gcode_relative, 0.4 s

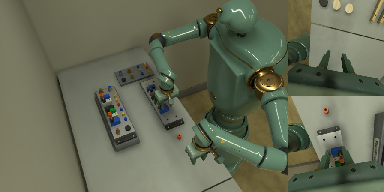R 435 14 925, -1 -1 -100, 99 11 -1, 36. L 424 367 982, 0 0 -100, 99 11 0, 36. Camera 722 759 1920, -15 -64 -75, -96 28 -5

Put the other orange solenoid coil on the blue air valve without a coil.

T1 G91 G1 X-14.5 Y87.5 Z-3.0
